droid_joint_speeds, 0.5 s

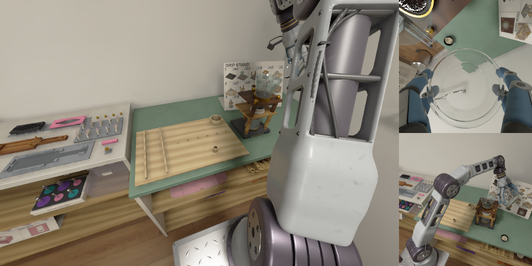R joints 31 32 65 -34 84 8, 786 -447 1141, -28 -49 -83, 83 -56 5, 121, tips 19 -70 147, 18 67 147, -18 63 147, -18 -64 147. Torso joints 336. Head -18 43. Camera 315 164 1313, 70 -23 -68, -31 -95 0

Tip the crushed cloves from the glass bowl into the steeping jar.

[0.39, 0.28, -0.38, 0.75, -0.05, -0.43, 0.16, 0.000, 0.000, 0.000, 0.000, 0.000, 0.000, 0.000, 0.000, 0.000, 0.000, -0.002, 0.000, 0.000, 0.00, 0.00]
